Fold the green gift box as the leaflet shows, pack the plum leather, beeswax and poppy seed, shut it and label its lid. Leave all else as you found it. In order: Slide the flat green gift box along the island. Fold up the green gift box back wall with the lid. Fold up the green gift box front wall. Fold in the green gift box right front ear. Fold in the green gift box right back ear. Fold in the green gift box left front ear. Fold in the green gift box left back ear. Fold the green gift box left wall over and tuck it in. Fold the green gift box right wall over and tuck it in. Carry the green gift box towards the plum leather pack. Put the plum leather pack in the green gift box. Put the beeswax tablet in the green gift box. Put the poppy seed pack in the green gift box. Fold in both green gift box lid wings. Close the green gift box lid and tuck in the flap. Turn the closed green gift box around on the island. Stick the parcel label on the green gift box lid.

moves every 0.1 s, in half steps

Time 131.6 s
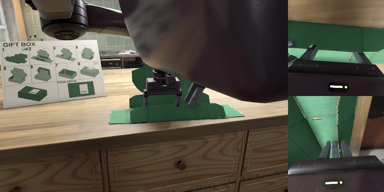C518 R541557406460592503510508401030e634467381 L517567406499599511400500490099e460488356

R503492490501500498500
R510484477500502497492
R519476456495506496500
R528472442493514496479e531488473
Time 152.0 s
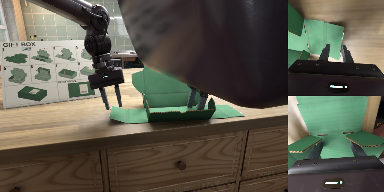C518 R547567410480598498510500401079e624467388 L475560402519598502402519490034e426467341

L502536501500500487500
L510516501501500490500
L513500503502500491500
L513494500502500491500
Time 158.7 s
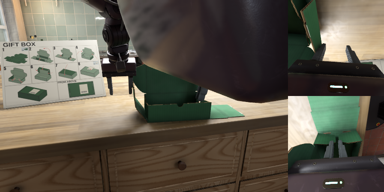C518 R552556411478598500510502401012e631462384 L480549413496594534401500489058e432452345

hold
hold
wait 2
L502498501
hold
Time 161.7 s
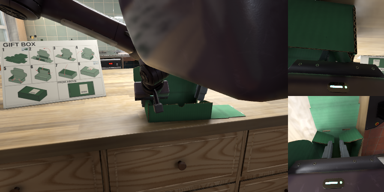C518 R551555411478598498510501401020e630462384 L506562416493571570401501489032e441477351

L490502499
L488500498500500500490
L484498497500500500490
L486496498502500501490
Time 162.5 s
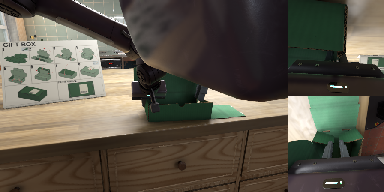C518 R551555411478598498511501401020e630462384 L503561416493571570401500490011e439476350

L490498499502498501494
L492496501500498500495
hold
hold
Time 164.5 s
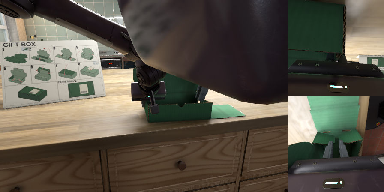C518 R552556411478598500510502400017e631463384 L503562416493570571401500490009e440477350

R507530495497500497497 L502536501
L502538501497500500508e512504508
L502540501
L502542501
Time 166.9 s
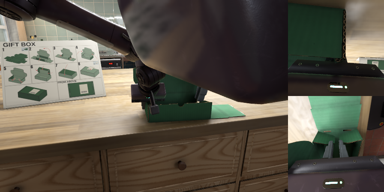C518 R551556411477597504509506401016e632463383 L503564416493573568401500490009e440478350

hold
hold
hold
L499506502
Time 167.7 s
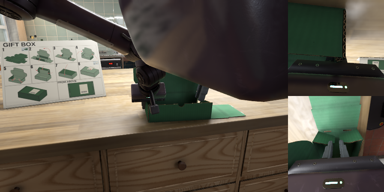C518 R552555411478597504509506401018e632463383 L503564416493573568400500490009e440477350

L497526500
hold
hold
hold
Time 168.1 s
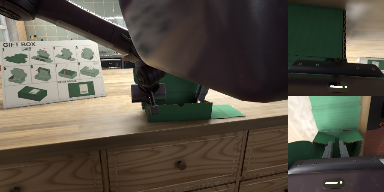C518 R552555411478597504509506401019e632463383 L503564416493573568401501490009e440478350

hold
hold
R507500495495512496504 L499524502
R510488495493524496509 L500522503
R514480496491536498500 L500520503
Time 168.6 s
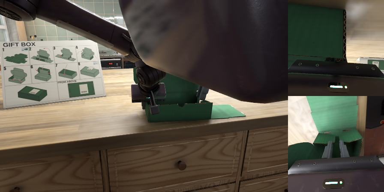C518 R553554411479598504500504400023e632462383 L503564416493573568400500490009e440478350

R518476500491544498509e509486492 L500516503
R527480502491546498500e509490489
R537486503491546498503 Le510498506
R546492502491546498500
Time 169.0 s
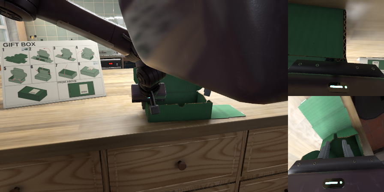C518 R559550411482598504466498406035e636461379 L503564416493573568400500490009e440478350

R550494503493546496500
R547498503493546496500
R544500504491546498500
R546506505491546498500
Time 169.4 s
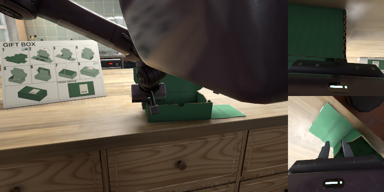C518 R570549412485599504436493424035e641462374 L503564416493573568400500490009e440477351

R546514505491546498500
R547520503491546498500
R547524503491546498500
R543528505493546496500
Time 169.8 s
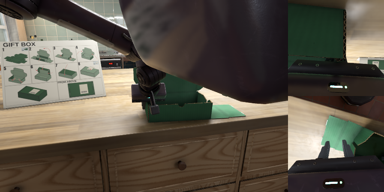C518 R581553413488599502413490451035e645464369 L503564416493573568400500490009e440477351

R537532503493546496500
R527532502491546498500e503500500
R517532501491544498500
R506530502496528499500
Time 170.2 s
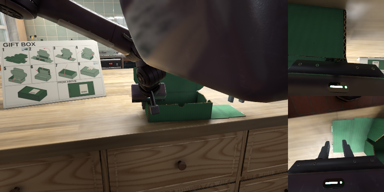C518 R587560414490599499402490485035e646465369 L503564416493573568400500490009e440477351

R498532499498512499500
R494526498
R493522499
R494512500
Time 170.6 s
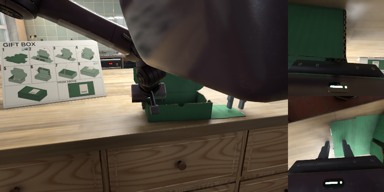C518 R587566414491600499401491490035e644466371 L503564416493573568400500490009e440477351

hold
hold
R495504496500502500500 L499516502507500501490
R491508495
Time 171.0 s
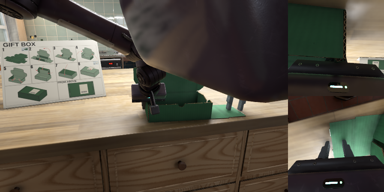C518 R586567413490600499401490491035e644467371 L503564416493573568400500490009e440477351

R491506495500502500500
R490502497
R485502495
R484502497
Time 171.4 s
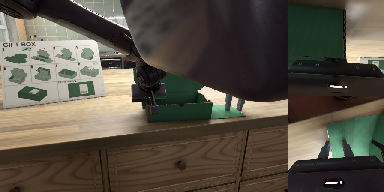C518 R585567413491600500401491492036e643467372 L503564416493573568400500490009e440477351

R486502498
R486502498
hold
R486500498
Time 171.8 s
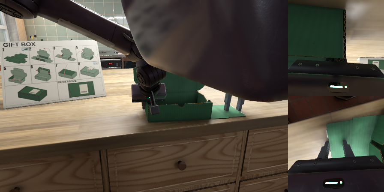C518 R584568413492600500401492492037e642467373 L503564416493573568400500490009e440477351

R486498498
R486494498
R486486498
R483480499
R480478499
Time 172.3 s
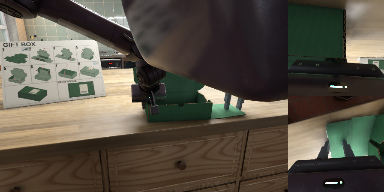C518 R584566413492600500401492492037e643466373 L503564416493573568400500490009e440477350

R479476497
R473472498
R470472498
R466474497
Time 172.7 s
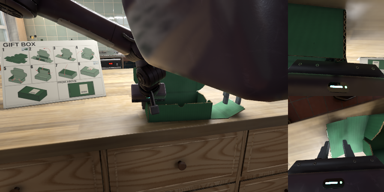C518 R582561413493600500401493492038e642465373 L503564416493573568400500490009e440477350

R463478497
R464484499
R477488499
R503486500499500507500
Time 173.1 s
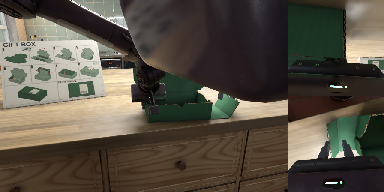C518 R577556412492600499401492492036e641464375 L503564416493573568400500490009e440477350

R524486502499500510500
R537506503500500513500
R540530503500500513500
R530546502500500513500
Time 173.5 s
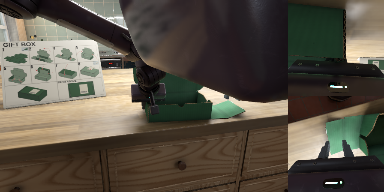C518 R584557413483599499402483492035e647465367 L503564416493573568400500490009e440477351

R513552500500500513500
R497536500498500512500
R488514498499500510500
R486500498501500508500
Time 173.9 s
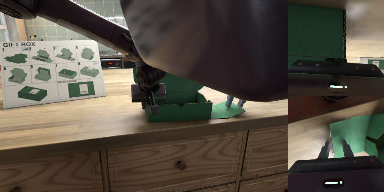C518 R585565413475597498404474492035e648467365 L503564416493573568400500490009e440477351

R486494498499500510500
R486486498498500512500
R488480498500500513500
R483480499500500513500
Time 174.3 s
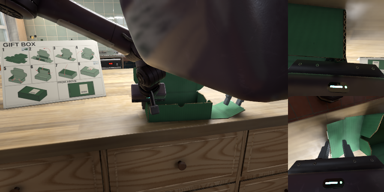C518 R582562413467594497406466492036e650467363 L503564416493573568400500490009e440477351

R476482498500500513500
R474486496499500510500
R476490498499500507464
R486494498
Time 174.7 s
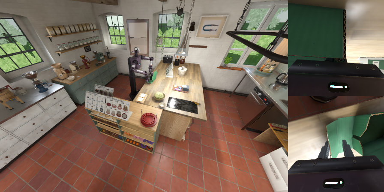C540 R521797730520592534545460580036e439704699 L567801791560573467548500588009e548714880

hold
hold
hold
hold
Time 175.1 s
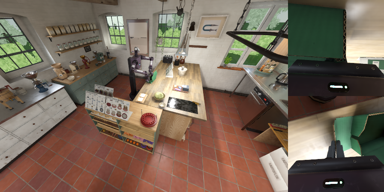C540 R522796731520591535545459579002e439704700 L567801791560573467548500588009e548714880

hold
hold
R503488506493500505500
R505476511485500508500e526488499 Le499504492
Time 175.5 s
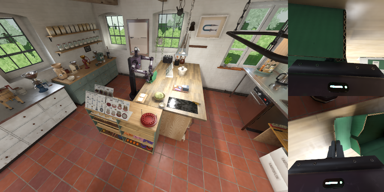C540 R522795731519592533545461580002e440704699 L567801791560573467548500588009e548714880

R510466517478500514500
R514460524474500515500
R515460530474500515500
R518462534474500515500
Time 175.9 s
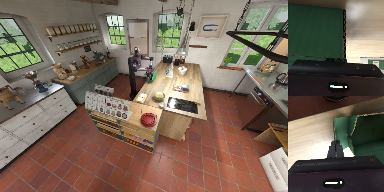C540 R524787736507599512549486586002e452700700 L567801791560573467548500588009e548714880

R522464541474500515500e604462523
R523470545474500515500e609444534
R522478541478500514500e598450541
R519486532483500510516e578462541
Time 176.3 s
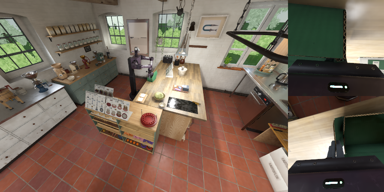C540 R529781744497600493549507587002e473691706 L567801791560573467548500588009e548714880

R510494517491502505500e542474525
R503498506e517492512
hold
hold
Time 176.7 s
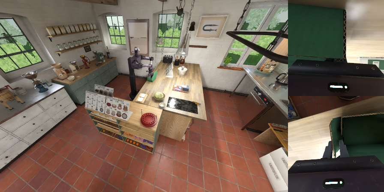C540 R530780746495599491550510586018e479688710 L567801791560573467548500588009e548714880

hold
R500498498
R494492485499498494500e479490492
R488488466497498488500e456484483
